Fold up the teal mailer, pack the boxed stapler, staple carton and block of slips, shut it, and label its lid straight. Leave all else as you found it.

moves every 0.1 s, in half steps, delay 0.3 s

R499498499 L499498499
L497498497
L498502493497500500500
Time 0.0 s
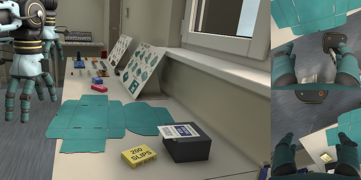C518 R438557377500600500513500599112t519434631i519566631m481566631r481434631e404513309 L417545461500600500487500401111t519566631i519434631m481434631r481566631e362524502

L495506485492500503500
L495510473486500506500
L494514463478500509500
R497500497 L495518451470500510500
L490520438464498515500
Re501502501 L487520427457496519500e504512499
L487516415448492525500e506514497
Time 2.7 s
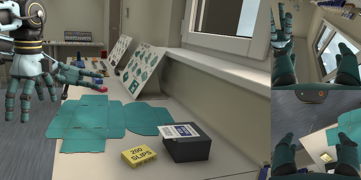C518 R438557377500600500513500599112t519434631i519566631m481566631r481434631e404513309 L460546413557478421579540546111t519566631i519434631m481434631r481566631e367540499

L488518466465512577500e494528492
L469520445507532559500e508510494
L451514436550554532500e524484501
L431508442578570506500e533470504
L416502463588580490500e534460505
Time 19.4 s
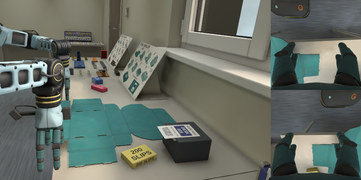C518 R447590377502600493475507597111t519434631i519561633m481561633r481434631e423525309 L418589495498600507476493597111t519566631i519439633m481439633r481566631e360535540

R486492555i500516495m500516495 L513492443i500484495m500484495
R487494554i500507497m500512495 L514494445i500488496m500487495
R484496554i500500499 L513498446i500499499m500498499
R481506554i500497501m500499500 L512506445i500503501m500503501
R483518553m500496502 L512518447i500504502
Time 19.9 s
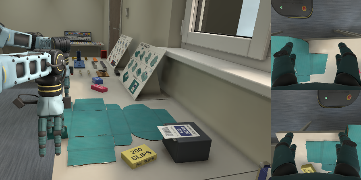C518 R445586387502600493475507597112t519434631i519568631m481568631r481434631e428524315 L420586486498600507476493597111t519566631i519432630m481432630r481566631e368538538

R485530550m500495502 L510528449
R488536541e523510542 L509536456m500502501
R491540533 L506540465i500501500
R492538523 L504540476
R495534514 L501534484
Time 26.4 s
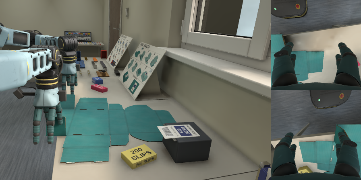C518 R438585399501600493487507599112t519434631i519565632m481566632r481434631e437525327 L425585497499600507487493599111t519566631i519434631m481434631r481566631e365536539

R492532548 L506534450
R494538538 L502540460
R495542528 L502542469
R495538517 L501536479
R497530509 L500530486m500499500
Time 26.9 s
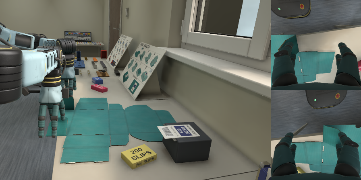C518 R436588410501600493487507599112t519434631i519566631m481566631r481434631e442526338 L427588486499600507487493599111t519566631i519434631m481434631r481566631e373540535

R500520500m500499500 L497520489
R504512490500496500500 L495512485500496500500m500501501
R509508476500492500500m500499501 L492506473500492500500
R518506461499488499500i500499501 L491504458500488500500m500502501
R524504449499486499500m500497502 L489502445500486500500m500501500
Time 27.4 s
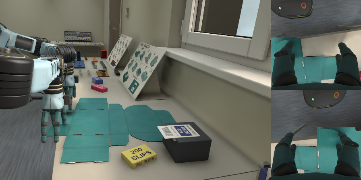C518 R436595414501600493487507599112t519434631i519566631m481567630r481434631e443530342 L427595481499600507487493599111t519566631i519434631m481432630r481566631e376544533

R526504444497484500500i500496502m500495502 L489500439501484501500
R522502451497486500500i500495502 L490500446503486500500
R516498463i500494503m500494502e490488473 L492496459503490500500
R509488473496494499500i500494503m500494503 L495486479
R505476480i500494503m500494503 L496474496
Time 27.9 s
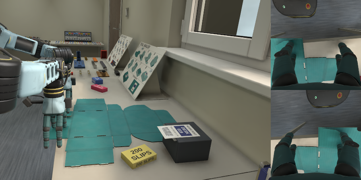C518 R439596407502600495479505598112t519434631i519569630m481569630r481434631e440530335 L425596473499600506479494598111t519566631i519435631m481434631r481566631e380546530

R504462479i500495502m500495502 L495460511
R507454473i500499500m500500499 L491454524
R508454460i500502499m500502499 L488454538
R512460450 L485460547i500499499
R512470445i500502499m500502499 L484470554
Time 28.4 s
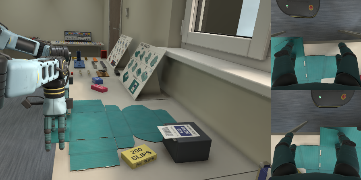C518 R442593402502600494474506596112t519434631i519564632m481564633r481434631e438527329 L424593469498600507475493596111t519566631i519434631m481434631r481566631e383547528

R513482446 L484480554
R508490460 L488490541i500500501
Li500500501
hold
R500500497 Li500501500
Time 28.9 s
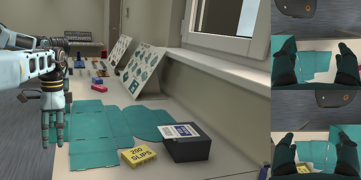C518 R444585392502600494474507596112t519434631i519566631m481566631r481434631e433524320 L422585478499600507475493597111t519566631i519433631m481434631r481566631e376542534

hold
hold
R508500486 L500500506
R519500471 L505502515
R542502454 L519504532500498500500
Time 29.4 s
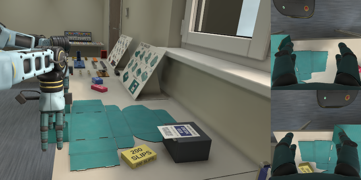C518 R445585389502600493474507596112t519434631i519566631m481566631r481434631e431524318 L421585481498600507475493596111t519566631i519434631m481434631r481566631e373541535

R564504448 L538504545
R594508460 L569506555
R620510479e519498521 L597510560
R639512497e538498547 L619512564e552496478
R649512507e548500566 L631512565e563498469
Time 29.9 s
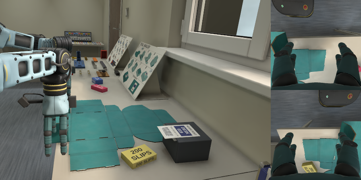C518 R451585383502600494474507596112t519434631i519566631m481566631r481434631e428524314 L424585485498600507474493596111t519566631i519434631m481434631r481566631e372540536

R652512510e551504577 L636512567e571496460
R647514511e551510588 L636512564
R636520512e546512591 L623518560
R619524509 L607524553
R588526507 L579528540
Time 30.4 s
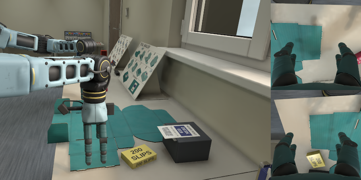C518 R479588382501600493474507596112t519434631i519566631m481566631r481434631e435524323 L447588498497600507474493596111t519566631i519434631m481434631r481566631e382540531

R558524503 L551524527
R530516504 L526516514
hold
R501502501
hold
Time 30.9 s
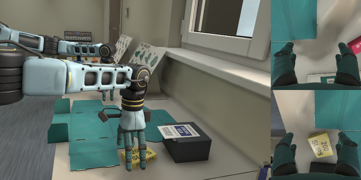C518 R502593383501600493474506596112t519434631i519566631m481566631r481434631e442527339 L468593508497600506474493596111t519566631i519434631m481434631r481566631e394539522

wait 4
R499498501
hold
hold
hold
R496504499 L499504499
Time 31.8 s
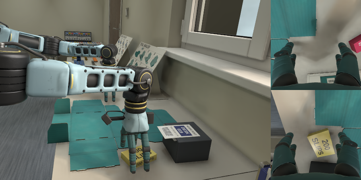C518 R503594384502600493474507596112t519434631i519566631m481566631r481434631e442527340 L470594509498600507474493596111t519566631i519434631m481434631r481566631e395540521

R496510499 L500510497
R494518500 L500518497
R496522501 L501522496500502500500
R494518506 L503516491
R493510510 L503508489
R495502511 L501500487
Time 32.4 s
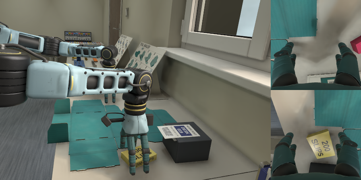C518 R503596384502600493474507596112t519434631i519566631m481566631r481434631e442528340 L470596509498600507474492596111t519566631i519434631m481434631r481566631e395540520

R495496511 L500498489
R496492507 L500494492
R496490504 L500490494i500498499m500497499
R496484504i500504498m500504499 L500486494i500496499
R496480504i500505498m500505499 L500480494i500495498m500495498
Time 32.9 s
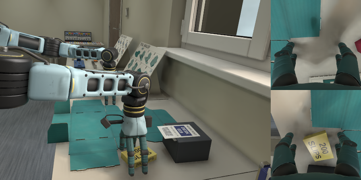C518 R503597385502600493474507596112t519434631i519563632m481563632r481434631e442529341 L470597507498600507475493596111t519566631i519437632m481437632r481566631e396541519

R497476506i500506498m500506498 L501476493i500494498m500494498
R496474507i500507497 L500474492i500493497
R496470510i500508497m500508497 L501470487m500493497
R495468514i500509497 L501468484i500492497m500492497
R493466519i500509496m500509496 L504466482i500491496m500491496
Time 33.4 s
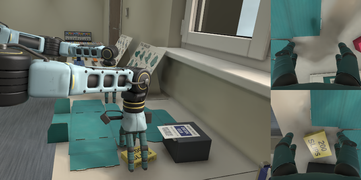C518 R502594386502600493475507596112t519434631i519562632m481562633r481434631e442528341 L471594507498600508475492596111t519566631i519438632m481438632r481566631e397540519

R492468523i500510496m500510496 L505466477i500490496m500490496
R492470526 L507470473i500489496m500489496
R491472530i500511495m500511495 L506472470m500489495
R489476531i500511495m500511495e506486520 L506476467i500489495m500489495
R492486526i500511495 L505486472i500489495m500489495
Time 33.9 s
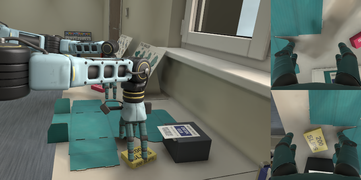C518 R502588388502600493475507596112t519434631i519563632m481563632r481434631e443526342 L471588504498600508475492596111t519566631i519437632m481437632r481566631e398538519

R500510494m500509496 L497510503i500490495
R509534459 L488534538
R513560443i500503499m500503498 L484560554
R512572450i500501500m500501500 L485572550i500497499m500498499
R506564470i500500501m500499500 L491564530i500498499m500499499
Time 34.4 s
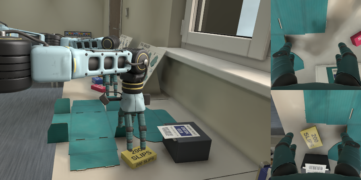C518 R501584391502600495475505597112t519434631i519572628m481572629r481434631e443523344 L472584501499600506474494597111t519566631i519430629m481429629r481566631e400536517

R503548486i500500501 L493548513i500499500m500499500
R499526496i500499500m500499500 L496526501i500501500m500501500
Ri500499500m500497502 Li500501501m500502501
Ri500498500m500496502 L499502499i500503501m500503501
Ri500497501 Li500504502m500504502
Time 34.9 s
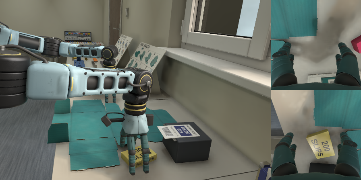C518 R503596384502600494474506596112t519434631i519570630m481570629r481434631e442528340 L470596509498600507475493597111t519566631i519429629m481429629r481566631e396541520

hold
Li500503501
R497500503 L499500496
R496502510 L501502487
R495498514 L503498483
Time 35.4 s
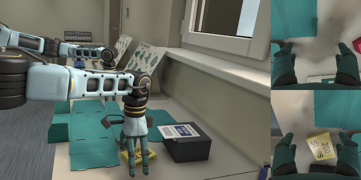C518 R503597384502600493474507596112t519434631i519567631m481567631r481434631e442529340 L470597509498600507475493596111t519566631i519433631m481433631r481566631e396541520

R495488517i500499500 L503488483
R495474514 L501476484
R493466516 L503466483
R492464520 L504464479e513482493
R492464523e506480517 L505464474
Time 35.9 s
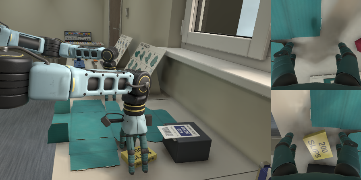C518 R503596386502600493474507596112t519434631i519566631m481566631r481434631e442529342 L471596507498600507475492596111t519566631i519434631m481434631r481566631e396542519

R491464530 L505466469
R488466536 L506466465
R485470541 L506470459
R485476544 L510474455
R484482548i500501500 L512482450
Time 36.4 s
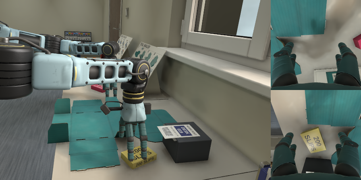C518 R501589391502600493474507596112t519434631i519566631m481566631r481434631e443526343 L472589502498600507475492596111t519566631i519434631m481434631r481566631e398538518

R485488550 L512488447i500499500
R484496554 L513498446
R484506554 L512506445
R484518554 L513518446
R484530551 L510528449m500499499
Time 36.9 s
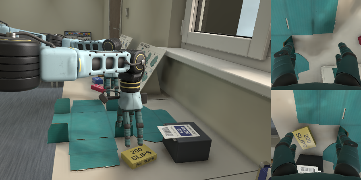C518 R499585400502600493474507596112t519434631i519566631m481566631r481434631e444524348 L475585492498600507475492596111t519566631i519434631m481434631r481566631e402536513

R487536543i500501500 L509538456
R488542533 L505542466
R492540523 L504540476
R495534514 L503532486
R496524507 L500524492m500500501
